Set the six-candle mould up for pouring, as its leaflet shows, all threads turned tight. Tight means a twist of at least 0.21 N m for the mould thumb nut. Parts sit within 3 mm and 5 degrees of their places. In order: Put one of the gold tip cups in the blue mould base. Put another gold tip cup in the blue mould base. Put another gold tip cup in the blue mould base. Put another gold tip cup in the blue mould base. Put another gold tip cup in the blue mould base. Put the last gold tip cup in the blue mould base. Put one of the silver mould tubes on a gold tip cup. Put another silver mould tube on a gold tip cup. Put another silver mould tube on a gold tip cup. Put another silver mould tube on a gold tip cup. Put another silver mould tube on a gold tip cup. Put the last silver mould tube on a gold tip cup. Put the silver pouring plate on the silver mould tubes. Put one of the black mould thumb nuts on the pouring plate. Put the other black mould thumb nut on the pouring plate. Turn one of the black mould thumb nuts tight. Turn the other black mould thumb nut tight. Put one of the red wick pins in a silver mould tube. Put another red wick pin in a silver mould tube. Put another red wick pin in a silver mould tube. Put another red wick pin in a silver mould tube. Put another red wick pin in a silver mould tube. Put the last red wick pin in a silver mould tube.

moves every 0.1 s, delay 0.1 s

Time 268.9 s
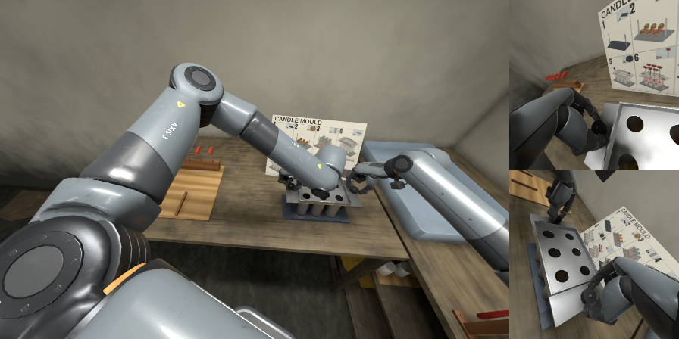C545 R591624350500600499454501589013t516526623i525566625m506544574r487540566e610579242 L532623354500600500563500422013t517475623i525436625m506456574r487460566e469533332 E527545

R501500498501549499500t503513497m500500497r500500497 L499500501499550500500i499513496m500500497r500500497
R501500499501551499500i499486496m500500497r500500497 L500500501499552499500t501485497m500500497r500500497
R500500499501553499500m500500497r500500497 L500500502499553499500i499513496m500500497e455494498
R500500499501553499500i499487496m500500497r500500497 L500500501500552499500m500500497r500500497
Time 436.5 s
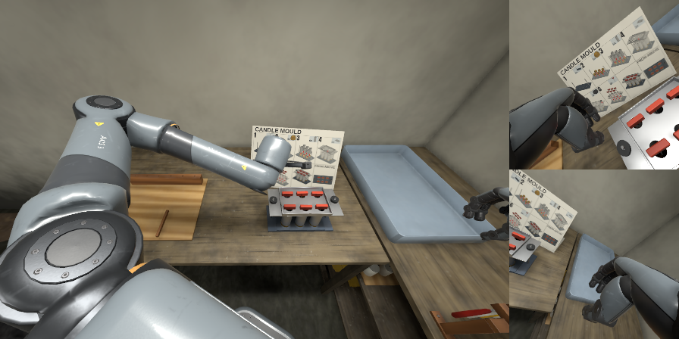C545 R621587294500600500533500594034t517522623i526572625m506572624r487540566e616574187 L512613354500600499499499400019t516471624i525436625m506436625r487460567e423545329 E527545

L482496515e485491490
L489498509
L496499504
hold
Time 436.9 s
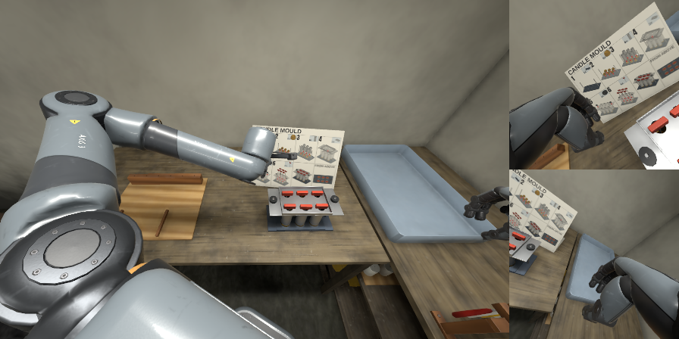C545 R621586294500600500533500594034t517522623i526572625m506572624r487540566e616574188 L505610360500600500499500400019t516471624i525436625m506436625r487460567e416541324 E527545

hold
hold
hold
hold
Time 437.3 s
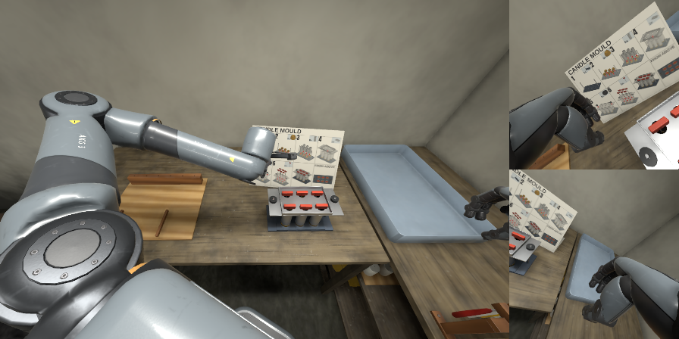C545 R621586294500600500533500594034t517522623i526572625m506572624r487540566e616574188 L505610360500600500499500400019t516471624i525436625m506436625r487460567e415541324 E527545

hold
hold
hold
hold
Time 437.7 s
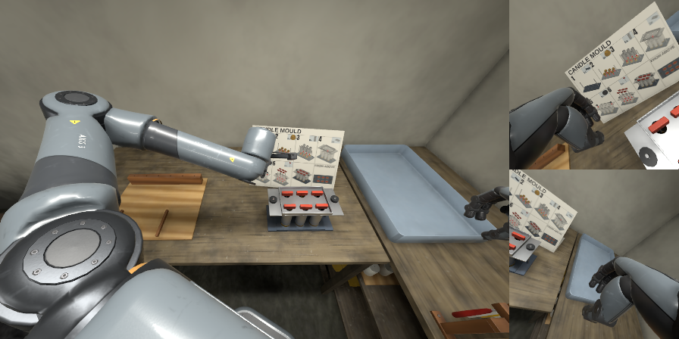C545 R621586294500600500533500594034t517522623i526572625m506572624r487540566e616574188 L505610360500600500499500400019t516471624i525436625m506436625r487460567e416541324 E527545

done
